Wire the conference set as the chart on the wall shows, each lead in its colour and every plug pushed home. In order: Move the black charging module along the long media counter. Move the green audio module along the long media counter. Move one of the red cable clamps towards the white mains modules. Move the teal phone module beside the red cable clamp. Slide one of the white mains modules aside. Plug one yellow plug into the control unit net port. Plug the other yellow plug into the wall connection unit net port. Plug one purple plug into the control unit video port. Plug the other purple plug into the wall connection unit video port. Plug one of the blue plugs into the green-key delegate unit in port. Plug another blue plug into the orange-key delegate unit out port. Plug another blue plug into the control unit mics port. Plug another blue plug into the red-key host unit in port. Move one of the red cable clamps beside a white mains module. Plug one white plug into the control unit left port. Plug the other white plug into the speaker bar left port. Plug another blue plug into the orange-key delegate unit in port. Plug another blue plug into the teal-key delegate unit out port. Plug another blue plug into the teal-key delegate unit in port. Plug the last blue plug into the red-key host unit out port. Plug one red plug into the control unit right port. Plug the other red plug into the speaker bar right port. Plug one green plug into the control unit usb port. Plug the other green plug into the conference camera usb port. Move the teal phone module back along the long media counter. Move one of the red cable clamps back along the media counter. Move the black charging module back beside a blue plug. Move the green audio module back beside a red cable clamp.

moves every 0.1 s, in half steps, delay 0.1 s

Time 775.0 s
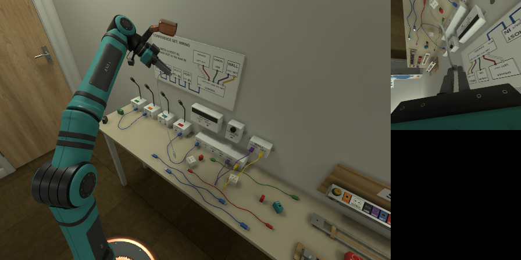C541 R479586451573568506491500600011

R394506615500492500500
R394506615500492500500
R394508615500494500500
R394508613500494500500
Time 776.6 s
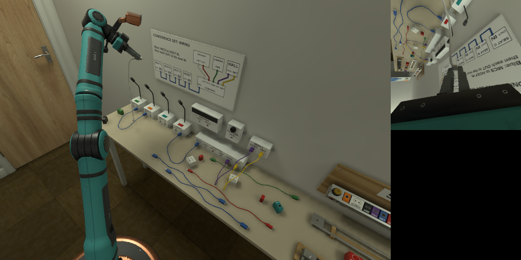C541 R437590498572568513481500598011

hold
R502498492
hold
hold
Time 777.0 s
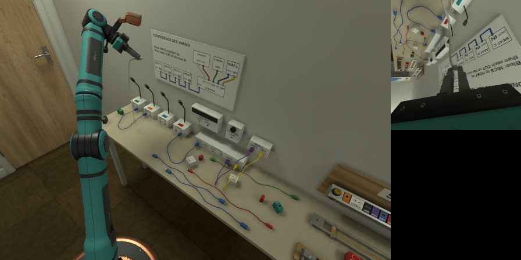C541 R437590497572568513481501598011

hold
hold
hold
hold
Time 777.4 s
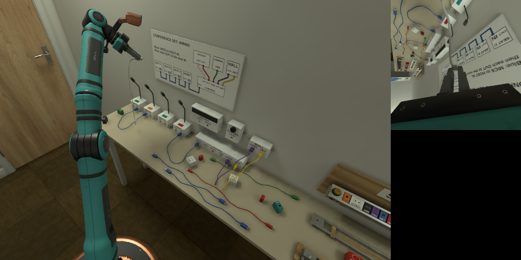C541 R437590497572568513481500598011

hold
hold
hold
hold
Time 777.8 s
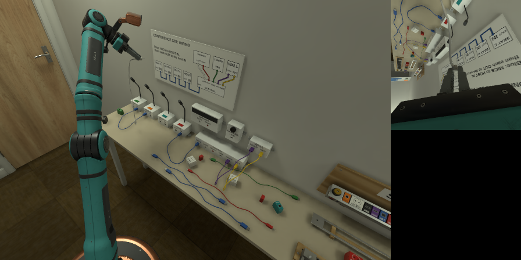C541 R437590497572568513481500598011

hold
hold
hold
hold
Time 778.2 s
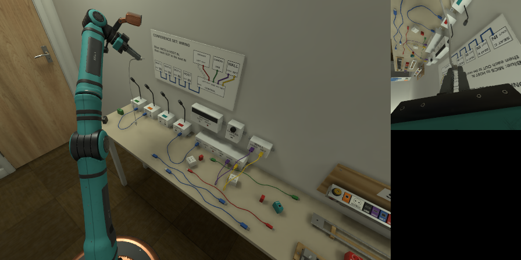C541 R437590497572568513481500598011

hold
hold
hold
hold
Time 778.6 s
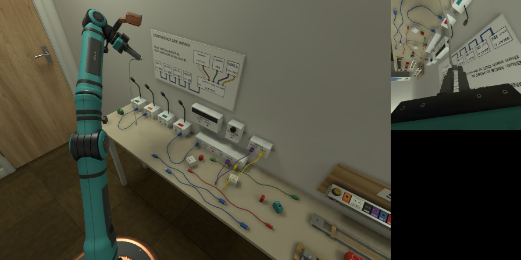C541 R437590497572568513481500598011

hold
hold
hold
hold
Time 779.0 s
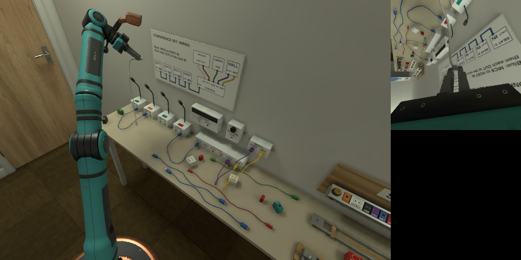C541 R437590497572568513481500598011

hold
hold
hold
hold
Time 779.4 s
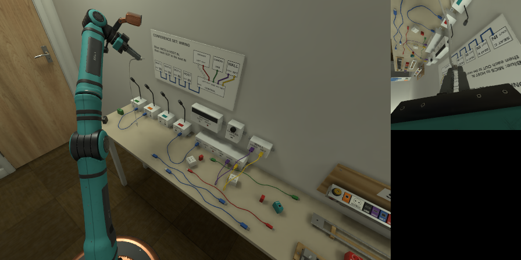C541 R437590497572568513481500598011

hold
hold
hold
hold
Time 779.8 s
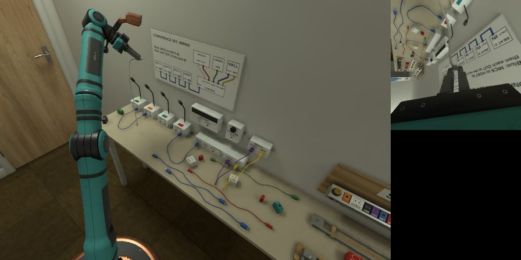C541 R437590497572568513481500598011

hold
hold
hold
hold
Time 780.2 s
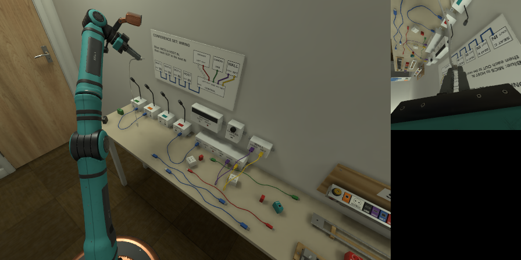C541 R437590497572568513481500598011

hold
hold
hold
hold
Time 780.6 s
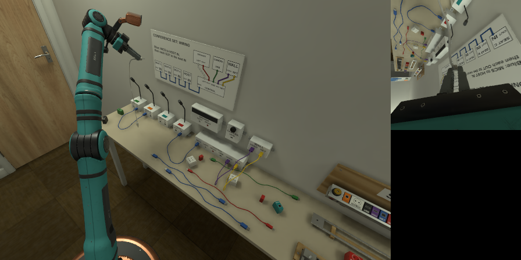C541 R437590497572568513481500598011

hold
hold
hold
hold
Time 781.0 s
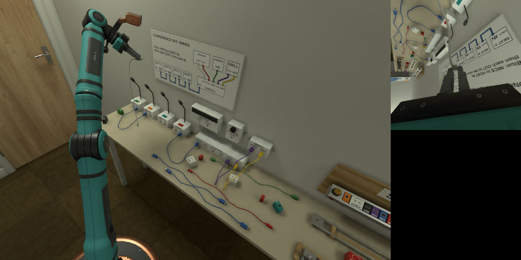C541 R437590497572568513481500598011

R513510492502502501500
R527528488502504501500
R549554478502508501500
R566574471502512501500
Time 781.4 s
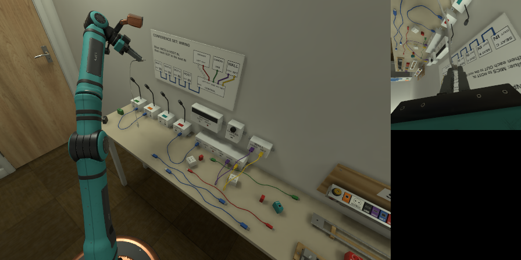C541 R439592497572568513483500598011

R583594466499516502500
R595606461499518502500
R598612456499516502500
R600614452502512501500
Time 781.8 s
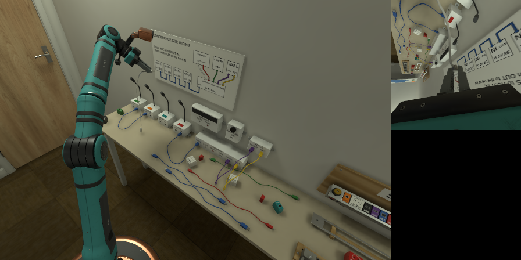C541 R452606492573568507491500600011

R599612446502508501500
R599610442
R599608435
R598606431499498502500
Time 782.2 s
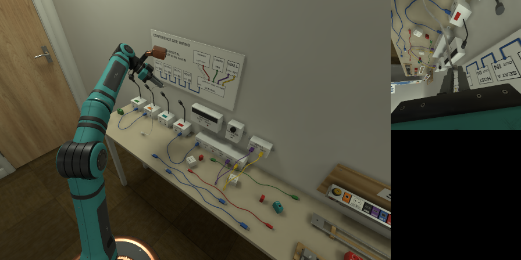C541 R467624485573568504495500600011

R595604428500494500500
R595604426500492500500
R594604425500492500500
R594604425500490500500
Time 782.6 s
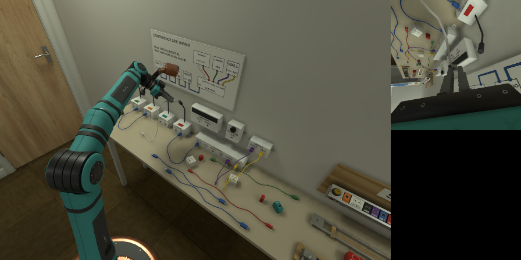C541 R482640475573568506493500600011

R594604425500490500500
R594604425502486501500
R589608428502480501500
R583612432502472501500
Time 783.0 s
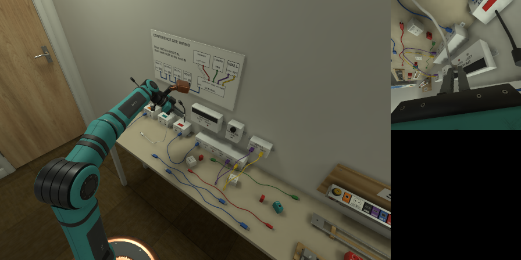C541 R496657464572568510487500599011

R573616437500462500500
R564616445500454500500
R551610451500448500500
R541602459500444500500
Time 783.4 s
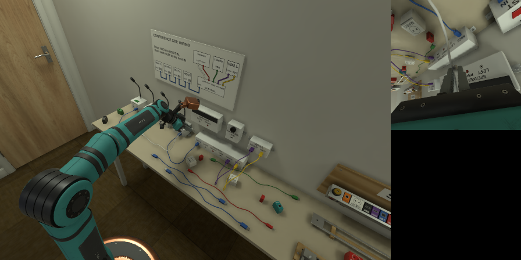C541 R508675455569568523468500595011

R533596464502444501500
R528594467502444501500
R526592471502444501500
R526590473502446501500
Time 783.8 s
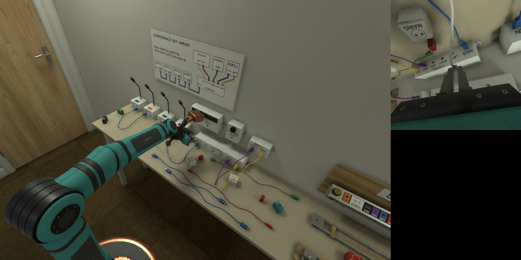C541 R513690450559569542442500582011

R529586482502452501500
R532576493503460499500
R528556503501472498500
R523538507
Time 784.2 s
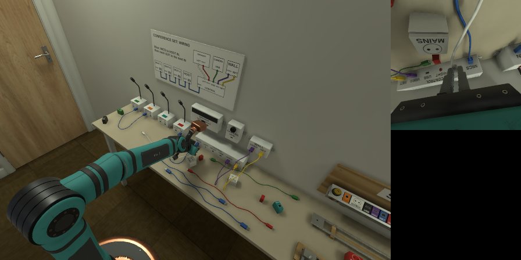C541 R518704448546568556424499564011

R514518509
R508508507
R505504504
hold
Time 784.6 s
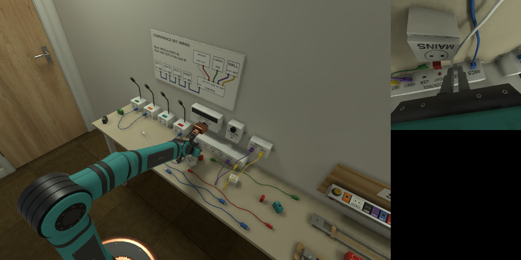C541 R520708449544568558421500561011

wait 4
R498498499
R497498501
hold
hold
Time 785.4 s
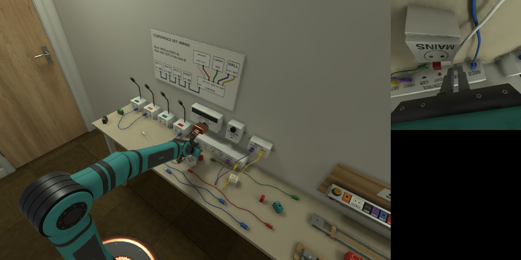C541 R520708449544568558421500561011

hold
hold
R505504504
R510510507
R513514511
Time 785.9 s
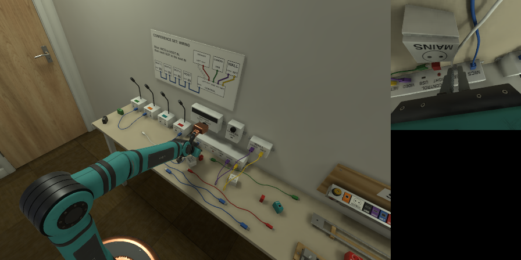C541 R521708450544568558421500561011

R511514510
R508510507500498500500
R505506504
hold
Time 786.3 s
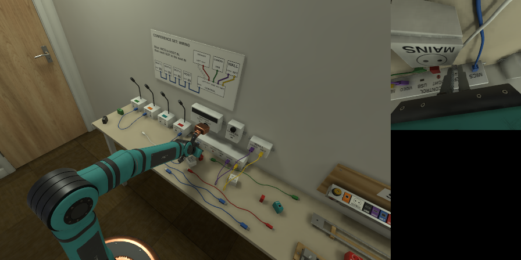C541 R522711452544568558420500560011

R500500500500500500500
hold
hold
hold
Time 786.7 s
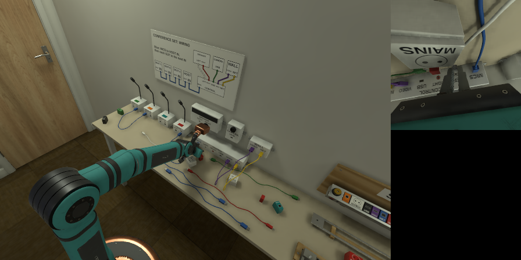C541 R523711452544568558420500560011

hold
R503498499
R506496502
R510496503
R513496506
R513496506
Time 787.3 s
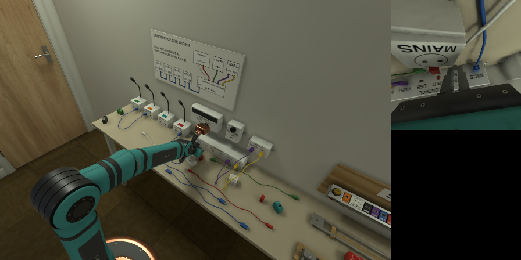C541 R523711452544568558420500560011

R513496506
R513496506
R512496508
R512496508
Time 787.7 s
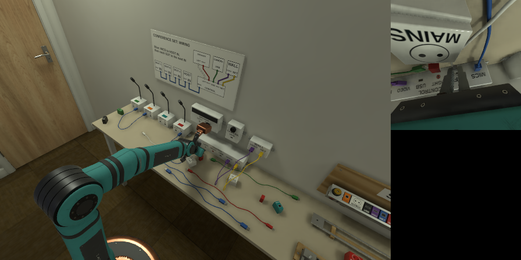C541 R526711453544568558420500560011

R511496510
R511498510
R509498511
R509498511
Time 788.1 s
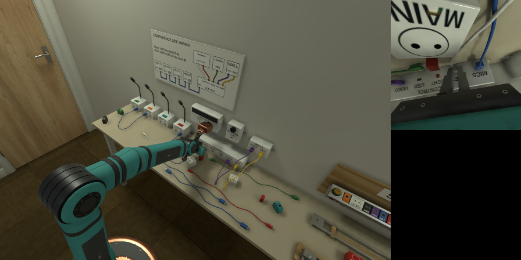C541 R527711455544568558420500560011

R511496512
R510498514
R512498514
R512498514
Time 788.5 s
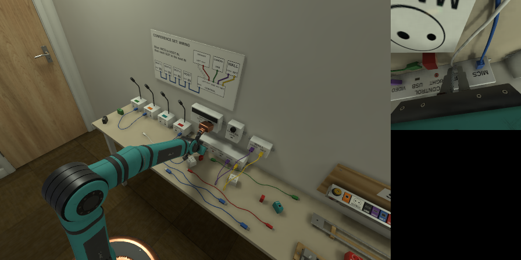C541 R528711457544569558420500560011

R514498515
R514498515
hold
R499498497501500498500
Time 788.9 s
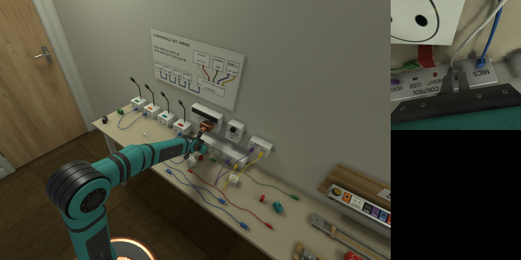C541 R530711458543569558420500560011

hold
hold
hold
hold
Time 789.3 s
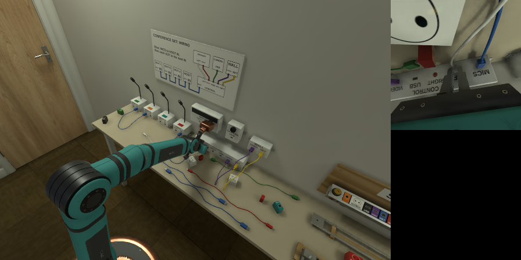C541 R529711458544569558420500560011

hold
R501498498500502500515
hold
hold
hold
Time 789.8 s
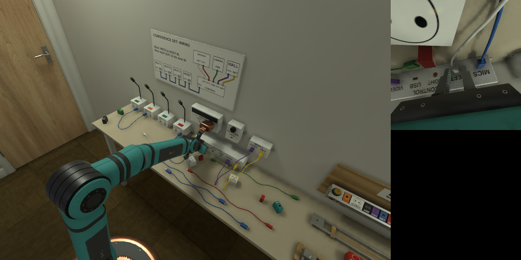C541 R530711458544569557421500561026

R497492497
R490480491
R478464484502496501500
R453450483502488501500
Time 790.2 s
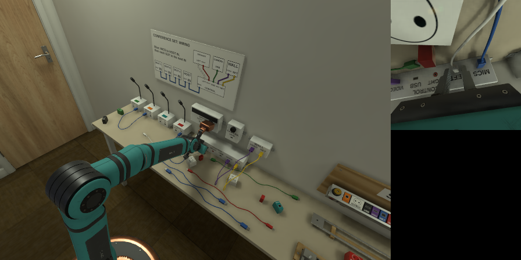C541 R529710458544569557421500561026

R428444489502476501500
R405456509500464500500
R393474526500454500500
R387488539500450500500
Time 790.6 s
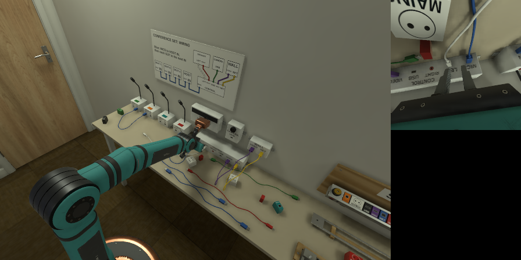C541 R521703456539569562415500553026

R385496545502448501503
R382496546502446501500
R382496546502446501500
R380496545502444501500
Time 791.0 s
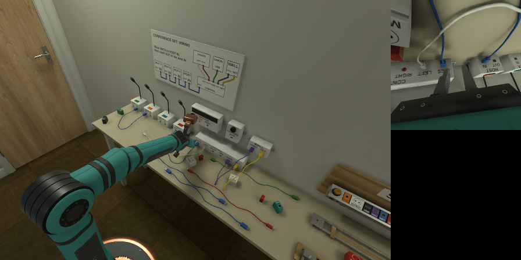C541 R504702462522569569405500530029

R381496543502446501500
R381498543502446501500
R381498543502446501500
R381498542501444503500
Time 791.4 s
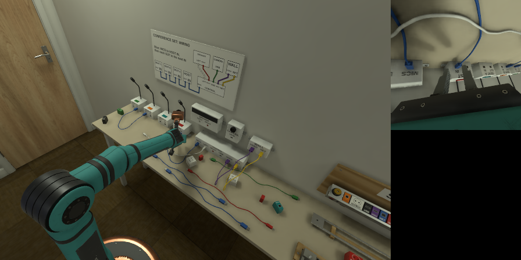C541 R486702469502569573400501502029

R381498542501444503500
R382498540501444503500
R382498540499446502500
R383498538499446502500
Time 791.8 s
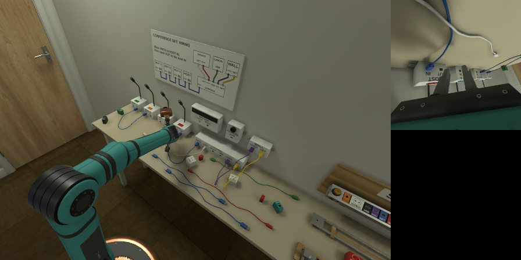C541 R468702476482568571403501474029

R383500538499446502500
R383500536501446503500
R386500535501446503500
R398502530501452503500
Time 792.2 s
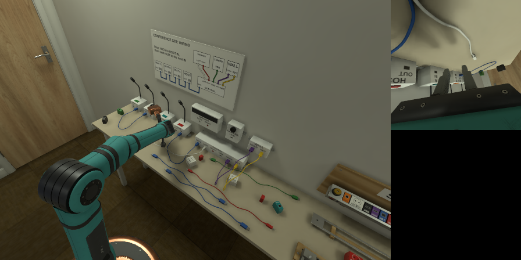C541 R450702482463568563414501449029

R414504527500458500500
R438512518500470500500
R461512510500480500500
R478512503
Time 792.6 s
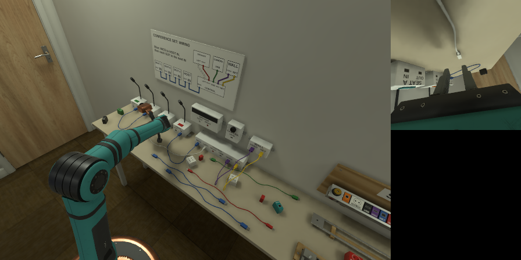C541 R435704486449568552429501429029

R489508501499494502500
R494504500
hold
hold
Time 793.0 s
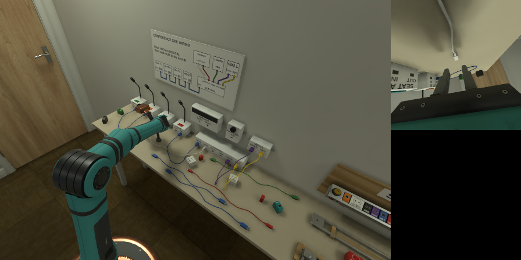C541 R433706487447568550432500427029

R499498497
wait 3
R493506502
R485518508
R475534511500502500500
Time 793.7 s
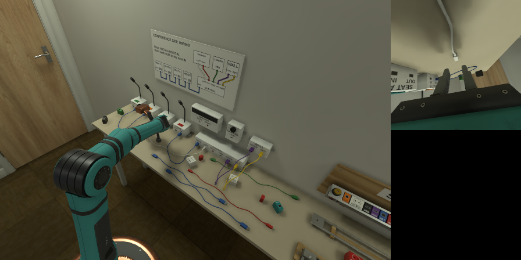C541 R433706487446568550432500427029

R472544514
R480544510
R487536506
R496522501
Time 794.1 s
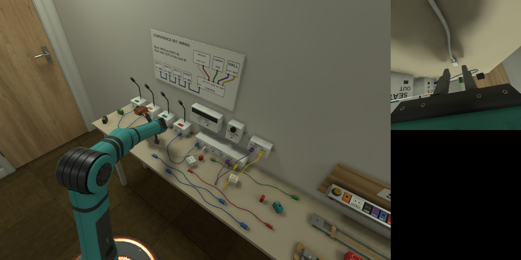C541 R429713489447568550431500427029

R499512497
hold
hold
hold
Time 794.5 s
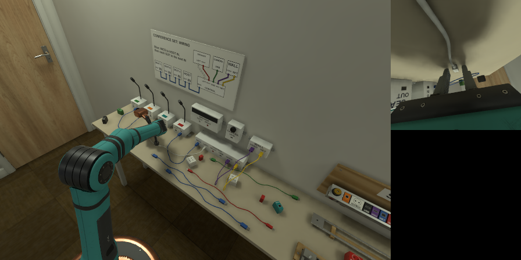C541 R429715490447568550431500427029

R499496497500500500471
hold
hold
hold
